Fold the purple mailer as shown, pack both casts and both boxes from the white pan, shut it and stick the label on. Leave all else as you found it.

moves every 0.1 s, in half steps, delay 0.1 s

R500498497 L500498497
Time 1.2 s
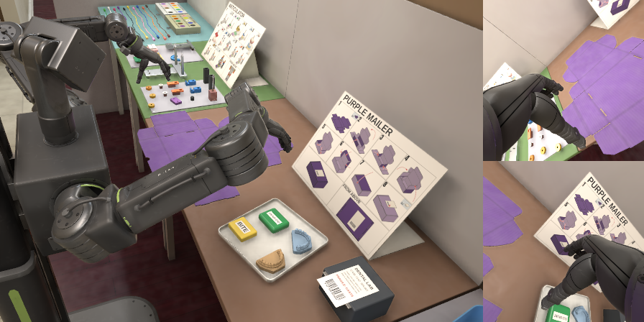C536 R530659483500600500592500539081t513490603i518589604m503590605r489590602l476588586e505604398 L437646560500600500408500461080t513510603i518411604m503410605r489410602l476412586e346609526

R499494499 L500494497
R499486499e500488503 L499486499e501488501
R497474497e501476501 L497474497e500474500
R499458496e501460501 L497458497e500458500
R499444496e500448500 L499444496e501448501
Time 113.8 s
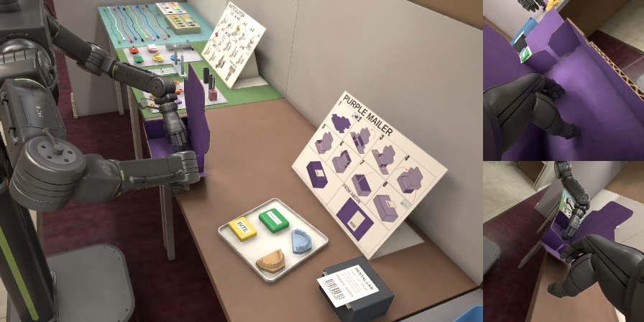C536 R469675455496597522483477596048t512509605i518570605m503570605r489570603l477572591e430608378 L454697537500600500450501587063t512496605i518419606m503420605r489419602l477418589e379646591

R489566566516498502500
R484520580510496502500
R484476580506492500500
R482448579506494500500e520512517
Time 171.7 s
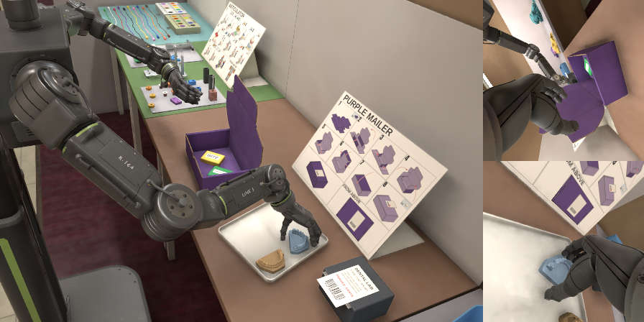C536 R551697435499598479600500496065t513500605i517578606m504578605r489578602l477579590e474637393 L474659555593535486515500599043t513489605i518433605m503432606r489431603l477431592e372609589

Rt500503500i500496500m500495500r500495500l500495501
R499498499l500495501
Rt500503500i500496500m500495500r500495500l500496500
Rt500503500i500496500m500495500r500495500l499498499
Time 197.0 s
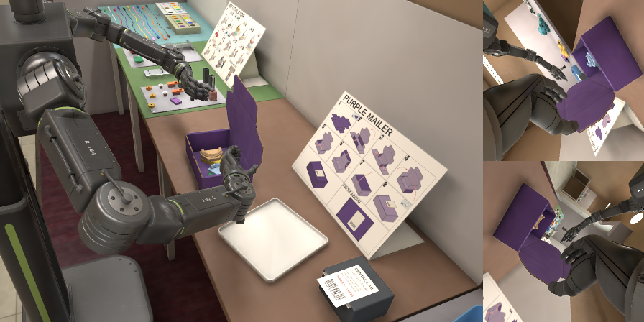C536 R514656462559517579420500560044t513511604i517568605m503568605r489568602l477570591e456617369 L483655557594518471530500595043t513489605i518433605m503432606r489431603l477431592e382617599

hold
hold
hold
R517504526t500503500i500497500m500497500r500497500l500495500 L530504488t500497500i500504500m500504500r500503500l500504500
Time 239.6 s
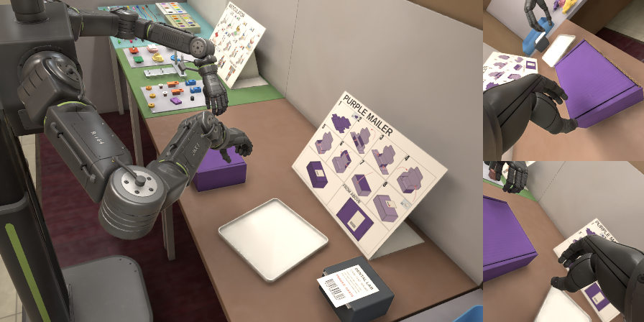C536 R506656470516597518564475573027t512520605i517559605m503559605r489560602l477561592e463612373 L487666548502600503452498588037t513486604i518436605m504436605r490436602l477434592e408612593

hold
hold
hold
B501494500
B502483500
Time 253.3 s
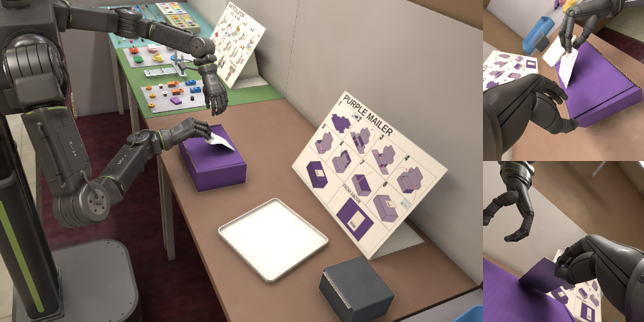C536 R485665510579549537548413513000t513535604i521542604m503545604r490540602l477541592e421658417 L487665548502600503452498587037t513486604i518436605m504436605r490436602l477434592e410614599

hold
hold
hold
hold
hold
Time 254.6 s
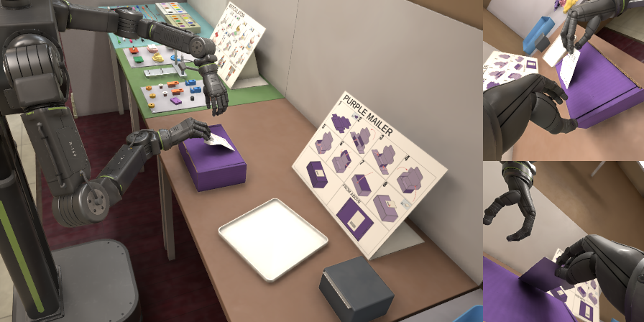C536 R483666510581549533549413511000t513535604i521542604m503545605r490539602l477541592e418660420 L487665547502600503452498587037t513486604i518436605m504436605r490436602l477434592e410614599

R479528496
R487518496t504515494m501494497r500499499
hold
hold
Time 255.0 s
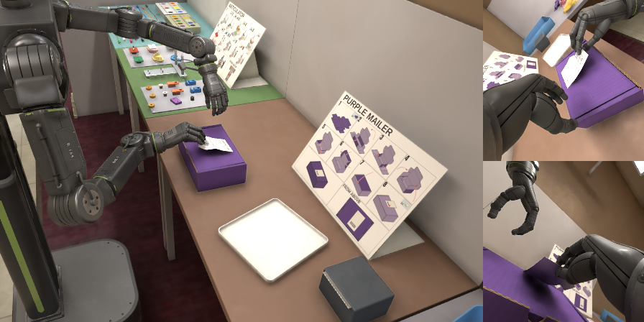C536 R480670510582549529549413509000t514535604i521542604m504545605r490539601l477541592e415661421 L487665547502600503452498587037t513486604i518436605m504436605r490436602l477434592e410614599

hold
hold
R494512497 L505502462
R489526494500502500500 L512506424e536496459
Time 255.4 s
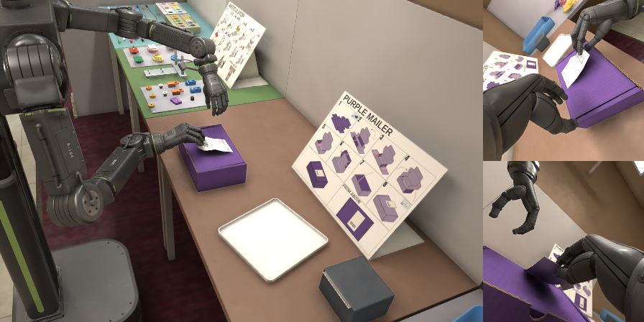C536 R480671510582549529549413509000t514535604i521542604m504545605r490538601l477541592e415661421 L487665547502600503452498587037t513486604i518436605m504436605r490436602l477434592e411614598

R487536493 L517508391
R490538493 L520508377
R493528496 L520510374
L518514376
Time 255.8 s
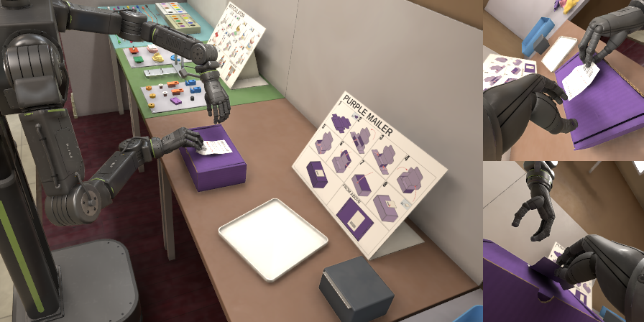C536 R479676509582549529549413508000t514535604i521542604m504545605r490539601l477541592e414662421 L490667532501600503452498587037t513486604i518436605m504436605r490436602l477434592e418614589

Ri496491496m500496498 L513536393
L507556412
L499562442
R497500500 L498556469
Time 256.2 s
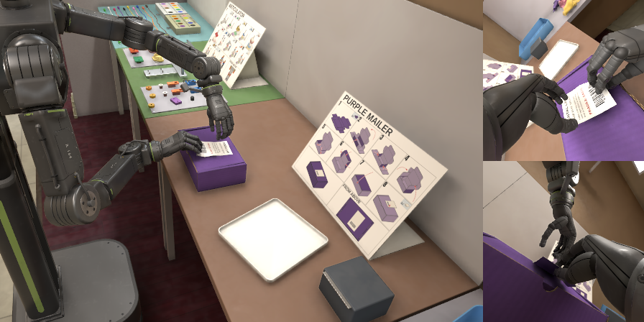C536 R478677509582549529549413508000t514535604i519543605m504544604r489539601l477541592e413662421 L492673516501600503452498587037t513486604i518436605m504436605r490436602l477434592e423618577

Ri498491496m500497499r501498499 L496544487
L496534496
R500496500 L497522500
R501490501t501512495i500494497m500498499 L496516501
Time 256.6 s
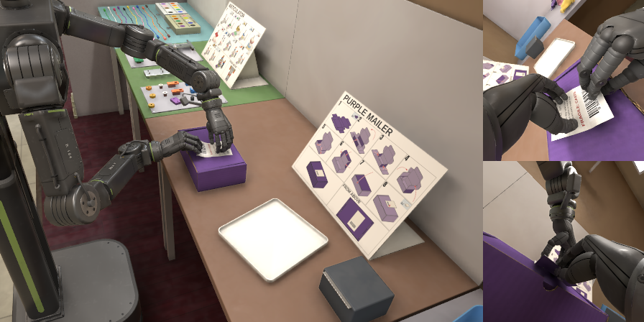C536 R478677509582549529549413509000t515534604i517543605m504543604r490541602l477541592e414662421 L492679513502600503452498587038t513487604i518436605m504436605r490436602l477434592e423621575

Rt500505498i500498499m500501500r500498499
R501490501t499500499i501502500r500499499 Lt500498500
Ri500503501m500503501r500500499l500501500 L497512503
R497494500t500500499i500504500m500503500r500502500l499502500 Lt500497500m499500500
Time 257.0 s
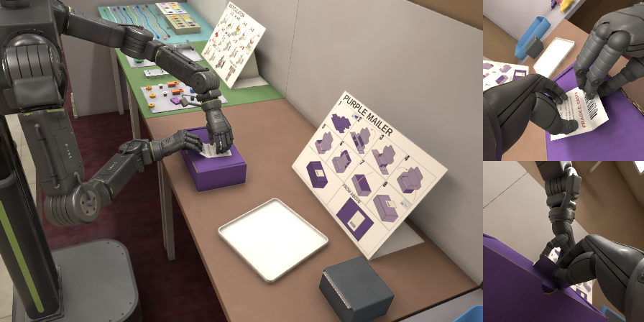C536 R479676509582549529549413509000t515531605i517543604m504544604r489541602l477542592e414662422 L492679513502600503452499587038t513487604i518436605m504436605r490436602l477434592e423621574

R486494494t500500499i500504500m500504500r500503500l500503500
R472494488t500497499i500506500m500506500r500508500l500506500e492496486 Li500499501
R449494480t499493499i500510501m500509501r500514501l500513500e482492476 Lt500496501m500499501
R431490470t498499499i500504501m500504501r500508501l500506500e474488464 Lt499495500
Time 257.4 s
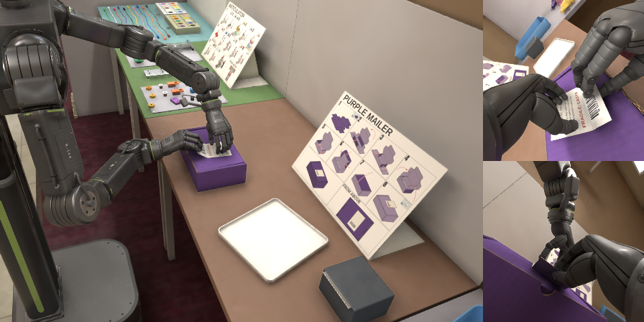C536 R477676508582549528549413508011t515525605i517548604m504549604r489546601l477546592e413661420 L492679512502600502452499588038t514487604i518437605m503436605r490436602l477434592e423621575

R434480453t498496499i500507501m500507501r500509501l499510500 Li499498501
R448472436t497492498i500510500m500510500r500509500l499511500 Lt497497500
R463464422t497491498r500509500l499512500 Lt497499500i498497501
R471460413t497493498r500507500l500509500e471450416 Lt496500500i498497500
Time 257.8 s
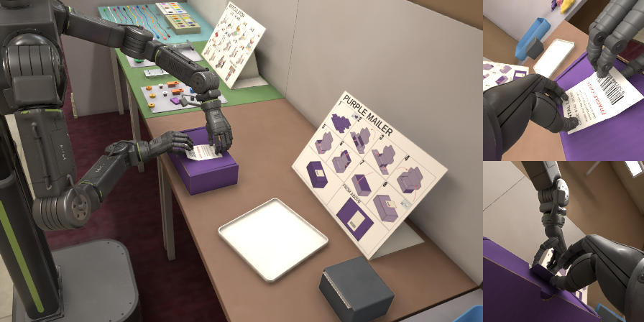C536 R469674501582549529549413508031t514515605i517559605m504559605r489558602l476559592e410657411 L492679512502600502452499588034t515483605i519437606m503436606r490436602l477434592e423621575

R473458409e473442415
R477460413t498500499 Lt498502500m500499500
R487472440t500501500 Lt499502500
R493484467t500502500 Lt500503500
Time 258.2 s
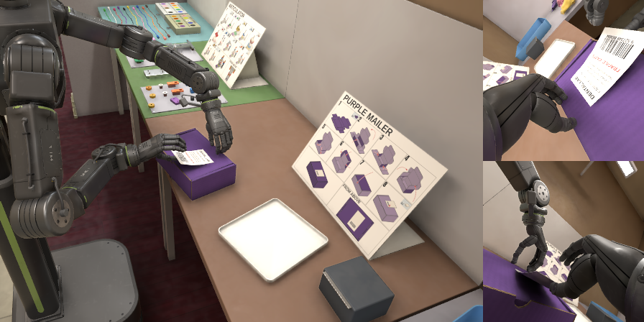C536 R465667487582549529549413508039t511511603i517563605m504563605r489563602l477566592e406648399 L492679512502600502452499588035t512483605i517435605m503436605r490436602l477434592e422621574

Rt501502501 L500514506503500500500
Rt501503501 Lt500503500
hold
Rt501503501 Lt500504500
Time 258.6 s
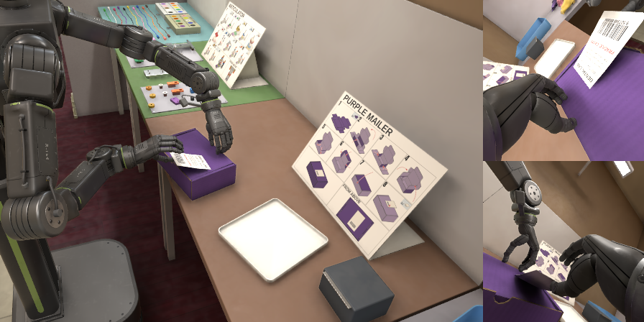C536 R464666485582549529549413508037t511514604i517563605m504563605r489563602l477566592e406647397 L492679512503600502452499588035t512484604i517436605m503436605r490436602l477434592e423621574

hold
R501500501t501502500 Li500499501
R503500500t501501500 Lt500504501
R504502501
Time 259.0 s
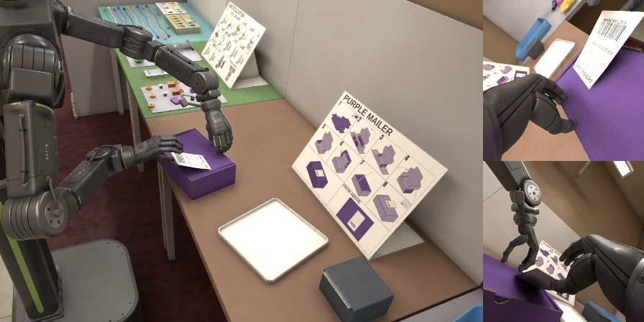C536 R464666485582549529549413508034t512516604i517563605m504563605r489563602l477566592e406647397 L492679512503600502452500588037t512486604i517436605m503436605r490436602l477434592e422621575

R504502501
Lt500502500
Rt501499500
hold
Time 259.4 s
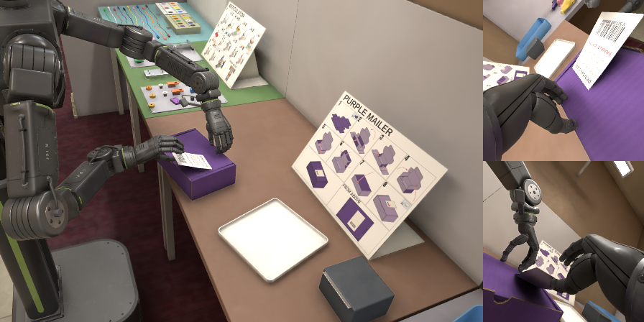C536 R465666485582549529549413508034t513516604i517563605m504563605r489563602l477566592e407647397 L492679512503600502452500588038t512486605i518436605m503436605r490436602l477434592e423621574

Lt500501500
hold
Rt499500500r500497500l500496500 L499510504
R501502501t499505500i500498500m499499500r500495500l500494500 L499500501
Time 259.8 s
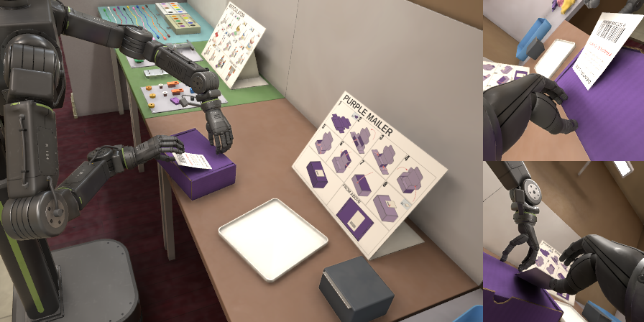C536 R465666485582549529549413508035t513516604i517563605m504563605r489563602l477565592e407647397 L492679512503600502452500588038t512487605i518436605m503436605r490436602l477434592e422621575

R500504503t500510499i500495500m500498500 L496484501504496501500t501500500e504480507
R499506501t501513497i500494499m500497499 L491456503503490500500t500499500e504466524
R496506501t500507499i500497500m500499500 L476438510503486500500e498456544
R494506500t500505498i500498499m500499499 L450440521500482500500i500501500m500501500
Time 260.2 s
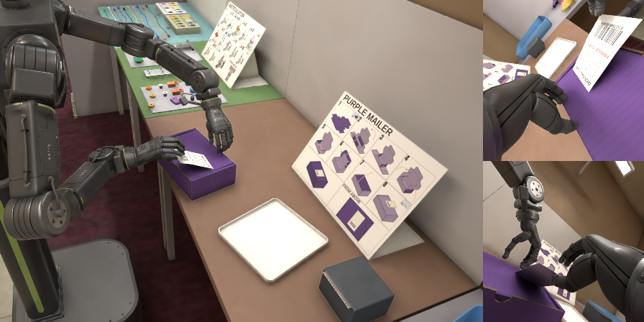C536 R466668485582549529549413508020t514527603i517558605m504560604r489558602l477560592e406647398 L492675513502600503448498586039t513487605i517435606m503435605r490436602l477434592e423618577

R494506503t500499500i500501500m500501500 L428458532500482500500t500499500i500501499
R496508501t500502499i500499499m500499500 L413476540499482501500
R496508501t500498500i500501500m500500501 L409484544499482501500
R496508501t500502500i500499500m500499500 L406488544499482501500
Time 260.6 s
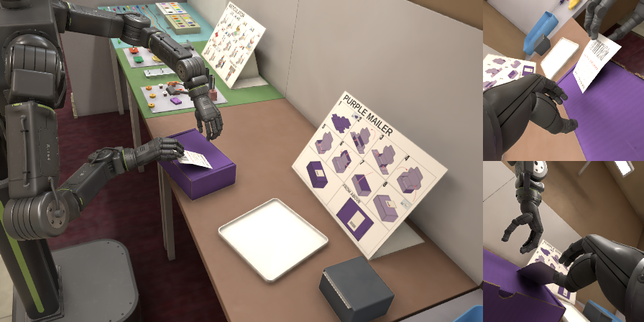C536 R465669485582549529549413508019t513527602i517557604m504560604r489558602l477560592e406648398 L480669518502600503440499580037t513486605i517436605m503436605r490436602l477434592e417614590

R494506500t500498501i500501501m500501500 L416490540500482500500
R494506500t500502500i500499500m500499500 L440492528
R493506499t500498500i500501500m500501500
R494506500t500502500i500499500m500499500 L486498505
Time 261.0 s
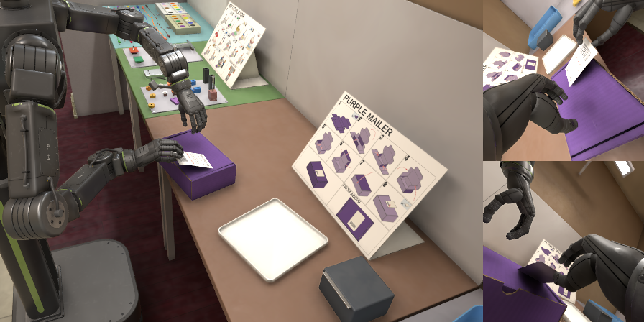C536 R465670485582549529549413508019t513527602i517557604m504560605r489558602l477560592e406648398 L470668523502600504434499575037t513486605i517436605m503436605r490436602l477434592e411614599

R496506499t500502500i500499500
Rt500506499i500495500m500495500r500496500l500497500
Rt500506499i500494499r500495500l500495500
Rt500505499m500495500r500495500l500495500
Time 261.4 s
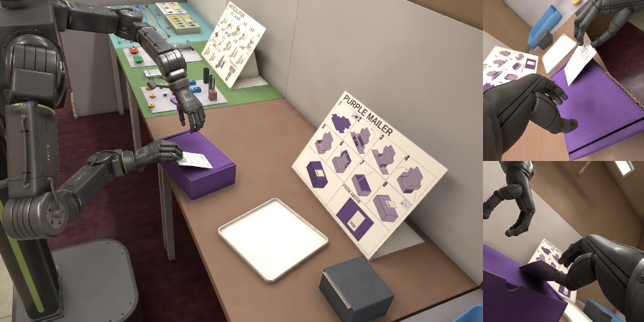C536 R464671485582549529549413508011t513531602i517554604m504557605r489556602l477557592e405648398 L470668523502600504434498575037t513486605i517436605m503436605r490436602l477434592e410614599

Rt500504499i500496499m500496499r500496500l500495500
Rt500503499i500497499r500497500
Rt500503500i500497500m500497500r500497500l500497500
Rt500502500m500498500
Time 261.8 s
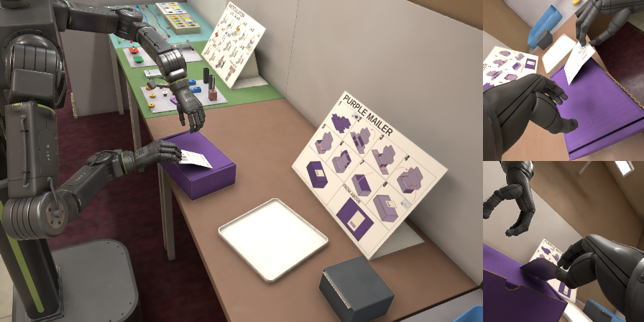C536 R464671485582549529549413508003t514535601i517549603m504553604r489551602l477553592e405648398 L470668523502600504434498575037t513486605i517436605m503436605r490436602l477434592e410614599

Rt500502500i500498500r500498500l500498500
Rt500503499i500497500m500498500r500497500l500497500
Rm500497500
R494498500t500503499
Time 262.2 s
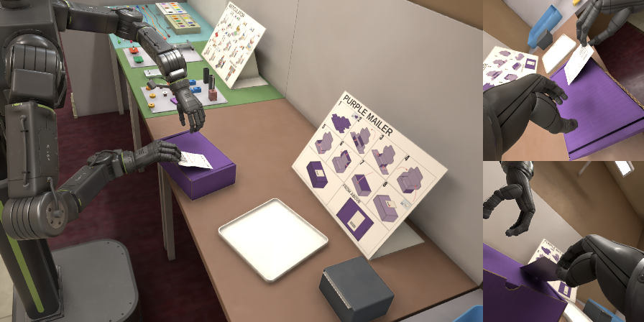C536 R464671485582549529549413508000t513537601i517547604m504551604r489548602l477550592e405648398 L470668523502600504434498575037t513486605i517436605m503436605r490436602l477434592e410614599

Ri500497499r500498500l500498500
Rt500504499m500498500
Rr500498500
Ri500497499
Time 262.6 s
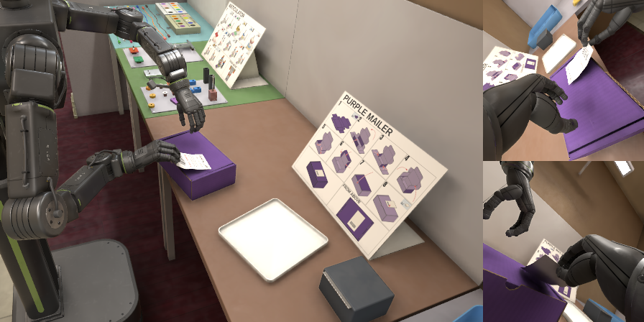C536 R464670485582549529549413508000t513538601i517547604m504549605r489546602l477548592e405648398 L470668523502600504434498575037t513486605i517436605m503436605r490436602l477434592e410614599

Ri500496499m500498499l500499500
Rt501504499r500499500
R499496501
R504476510500492500500l500499500 L497498506
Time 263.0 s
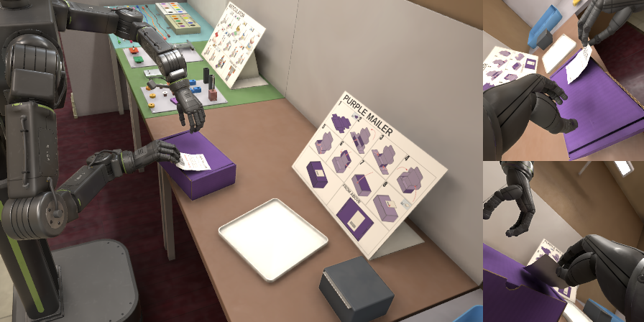C536 R464670485582549529549413508000t514538602i517547604m504548604r489545602l477547592e405648398 L470668523502600504434498575037t513486605i517436605m503436605r490436602l477434592e410614599

R514448520500482500500t500505498r500499500 L494496511
R526442544500474500500i500495498 L493494518
R535454567500470500500 L493494521
R532488570500474500500 L493494524
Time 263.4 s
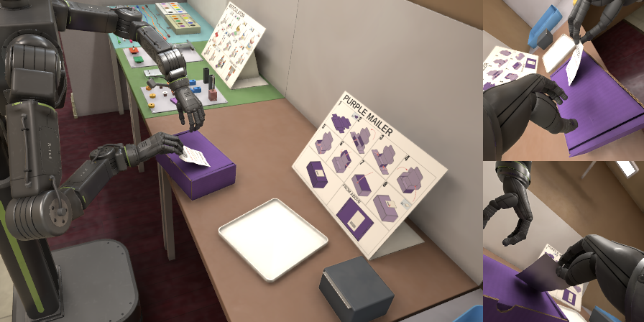C536 R467664490578550537548414514000t514538602i518547604m504548604r489544603l477546592e410646397 L469668525502600504434498575037t513486605i517436605m503436605r490436602l477434592e409614600

R526520555500482500500 L491494523
R514530534 L491494517
R507524516
Rm500498500
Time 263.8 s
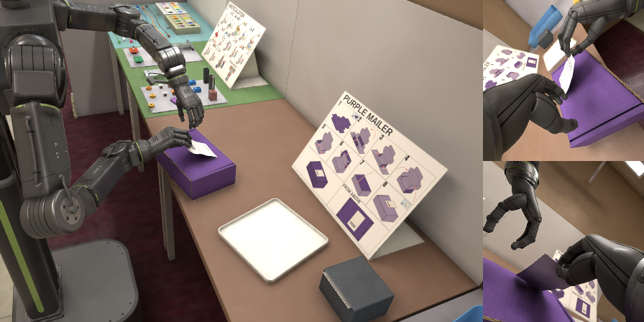C536 R471666498575550543547413517000t514538602i518547604m504548604r489544603l477546592e413650402 L468667528502600504434499575037t513486605i517436605m503436605r490436602l477434592e407613602

R499504501
L499500501
Rl500499500
R497500500 L500500500
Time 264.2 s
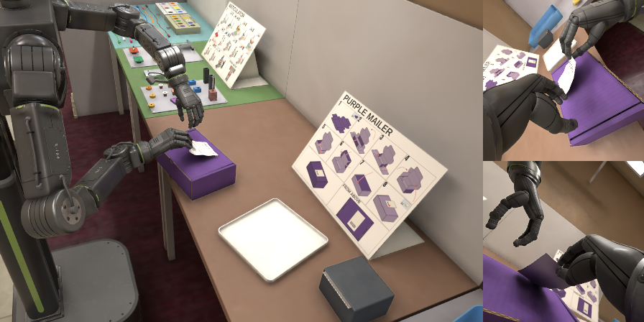C536 R471667498575550543547414518000t514538602i518547604m504548605r489544603l477546592e413650402 L468667528502600504434498575037t513486605i517436605m503436605r490436602l477434592e407613603

R494508497500496500500 L510502482500498500500
R490520493500494500500 L525504456e536502462
R487530490 L539506434500496500500e552504441
R487534490 L546508421500496500500
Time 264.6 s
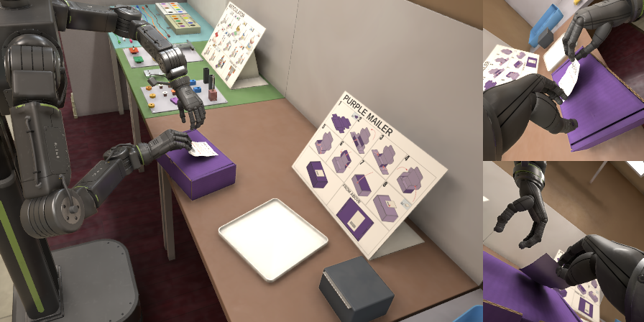C536 R470669497574550545547414518000t514538602i518547604m504548605r489544603l477545592e413649401 L471668524502600504434498575037t513486605i517436605m503436605r490436602l477434592e411613598

R489536491 L548510417500494500500
R490532493 L546512418500494497500
R493524496t501505498 L539526428500494497500
L532544438
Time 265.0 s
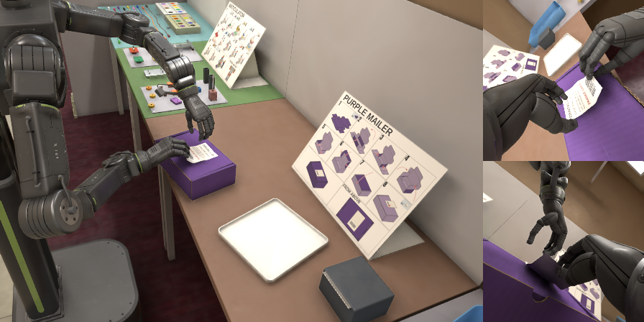C536 R469675496574550545547414519000t514538602i518547604m504548605r489544603l477545592e411649401 L479670511501600504431498573037t513486605i517436605m503436605r490436602l477434592e419615586

L520552458
L509552477
L502542490
L497534497
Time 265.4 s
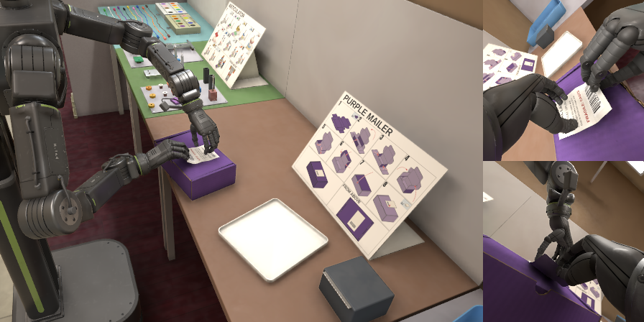C536 R468675496574550545547414519000t514538602i518547604m504548605r489545603l477545592e411649401 L482678506502600504431498572037t513486605i517436605m503436605r490436602l477434592e421620580

L497522500
Rt500506498r501497499
Rr501496498
Rt500507497i499496499
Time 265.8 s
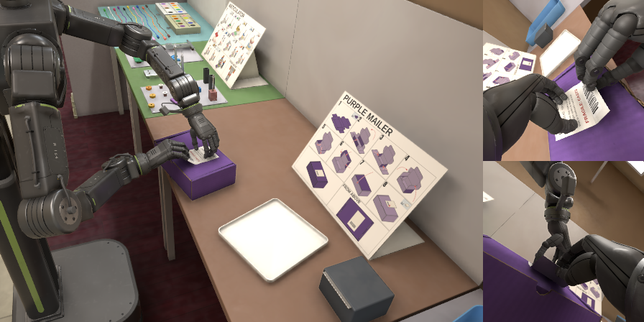C536 R468675496574550545547414519000t514537602i518546604m504548605r490545603l477545592e411650401 L482679505502600504431499572037t512486604i517436605m503436605r490436602l477434592e421621579

Rt500508497 Li501500501
Rr500497499 Lt501499500
hold
Rl500499500 Lt501498500
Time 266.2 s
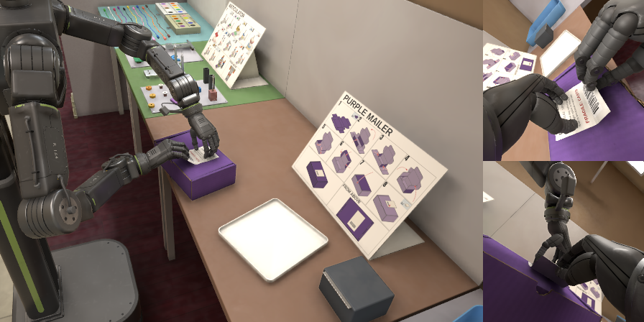C536 R468675496574550545547414519000t514537603i517546604m504548605r489545603l477545592e411650401 L482679505502600503431499572037t513486605i518436605m503436605r490436602l477434592e421621579

Rt500507497
R500496500t500503499i500499500m500499500r500499499
R501494501t500499500i500501500m500501500r500501500l500501500
R501492501l500502500 Li501499501
R501490501t500498500i500502500m500502500r500502500l500503500 Lt500497500
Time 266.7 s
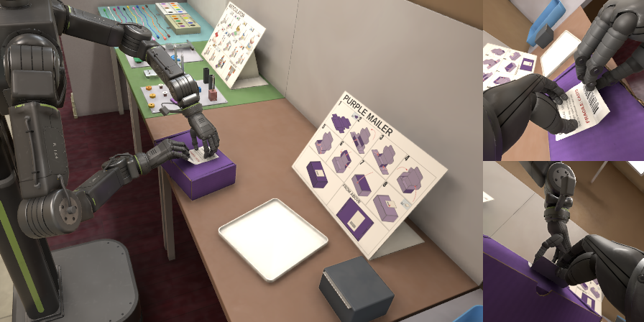C536 R469675496574550545547414519000t514535603i517546604m504548605r489546603l477545592e412650401 L482679505503600503431500572037t513486605i518437605m503436605r490436602l477434592e420621579

Rt500498500i500503500m500503500r500503500l500504500
Rt500496500i500505500m500505500r500505500l500505500 Lt500498500i500498500
R496496499t499493500i500505500r501508499l501506500
R492498494t499492501i501504501l500506500
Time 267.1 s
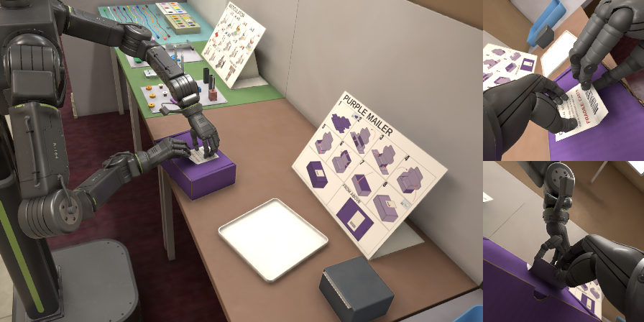C536 R469674496574550545547414519008t514530604i517550604m504552605r489550603l477550592e412649401 L482679505503600503431500572035t513484605i518437605m503436605r490436602l477434592e420621579

R486498491t499493500i501503501m500502500l500506500 Li500498500
R483498488t499495501r500501500l499504500 Lt501500500
R485498490t499498500i500501500 Li500497501m500499500
Lt500501500
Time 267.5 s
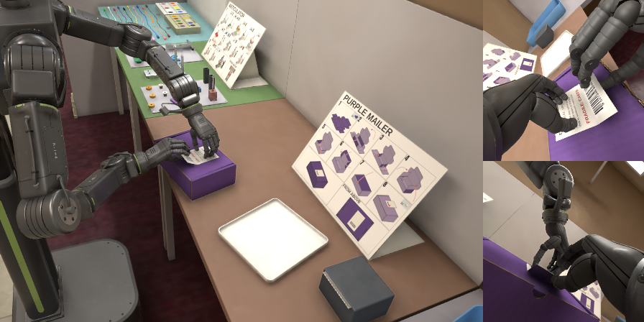C536 R468674495574550545547414519022t513520605i518554605m504554605r490555602l477556592e411649400 L482679505503600503431500572035t513484605i518437605m503436605r490436602l477434592e420621579

Rt499503499
R496500499t500503499
Rt500503500
hold
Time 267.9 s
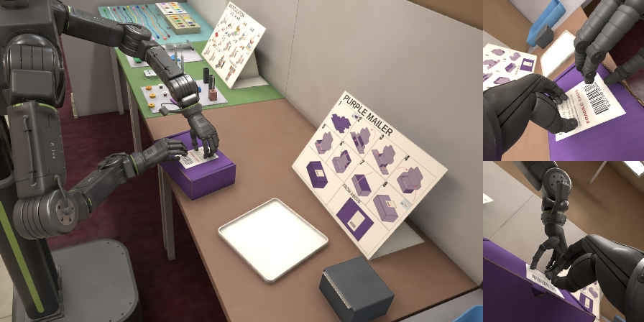C536 R466674494574550545547414519019t512522604i518554605m504554605r490555602l477557592e411648400 L482679505503600503431500572036t513485605i517437605m503435605r490436602l477434592e420621579

R499498499t500498500i500504500m500503500r500503500l500503500 Li501497500
R502480482t500492500i500509500m500509500r500509500l500509500
R506456458t500488500i500513500m500513500r500510500l500512500e520450458 L497508503i501496500
R514446431r500510500 L497496503m500501500
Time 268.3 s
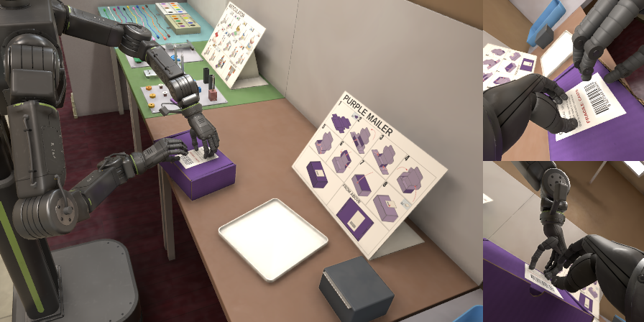C536 R467672492574550545547414519032t512517604i518562605m504562605r490562602l477564592e411646397 L482679505503600503431500572036t513485604i518436605m503435605r490436602l477434592e420621579

R522448411l500506499 L497480503t499501500
R527458398 L508478509i500497501e507478504
R530462393500500497500l500501500 L520482517i499500500
R530464390 L521502519i499503500
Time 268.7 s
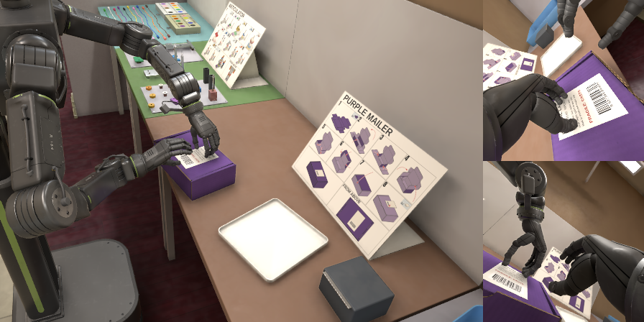C536 R471665477574550545547414519044t512511604i518567605m503568605r490568602l477570591e417629386 L483677506502600504431499572038t512485604i518433606m503436605r490436602l477434592e421619580

R531466391t500499500i500501500m500501500r500501500l500501500 L514520514
R525474417t500493500i500507500m500507500r500507500l500504500 L507524507
Rt500488500i500512500m500512500r500512500l500508499 L501518504
R504492479t500483500i500516500m500516500r500516500l500511497
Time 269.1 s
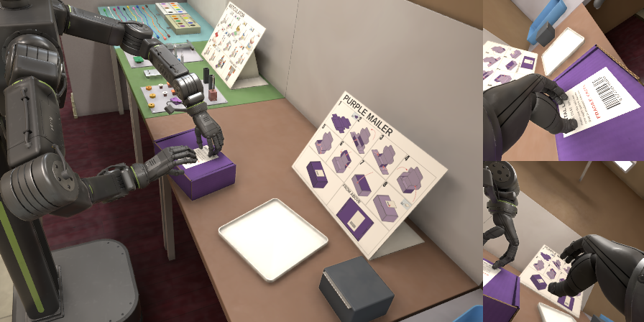C536 R475660463574550546546413519055t512506605i518573605m503574605r490574602l477575592e423612382 L485679508502600503431499572036t512486604i518437605m503437605r490436602l477434592e421620579

Rt500483498i500515499m500516500r500514500l500511496 Lm500499500
Rt500489498l499510495
Ri500505499r500506500
hold
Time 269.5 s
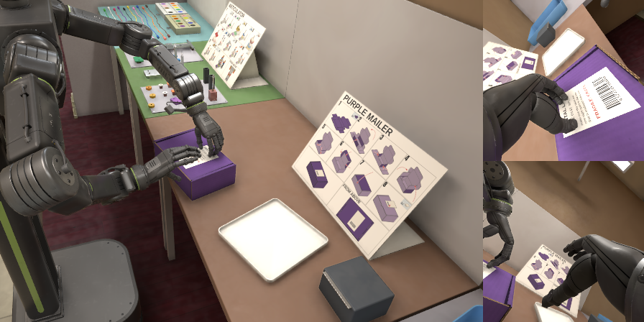C536 R475660462574549545546413519081t512490603i518588604m503589605r489588602l477585587e423611381 L485679508503600503431500572037t512486604i518436605m503436605r490436602l477434592e421620579

hold
Rl500502499 Li500499501m500499501
hold
hold
Li500498500
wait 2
L497496503
L497480503i500498501
